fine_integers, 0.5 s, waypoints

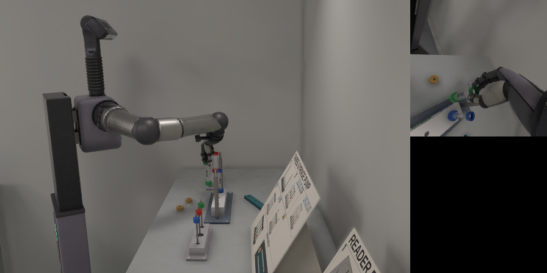R 405 -268 160, 0 0 -100, 5 100 0, 14, tips 12 26 104, 20 53 105, 5 53 106, -9 36 47. Base. Camera -221 -1709 604, 39 90 -21, 91 -40 -4
40491,-26835,15979,788,31386,71,1449,1221,2619,10449,1985,5327,10541,524,5329,10580,-856,3596,4691,0,0,0

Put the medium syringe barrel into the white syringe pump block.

40887,-35031,15383,-4626,31072,4,0,1274,3746,10132,1888,4769,10391,505,4640,10330,-853,3553,4724,5,1,1
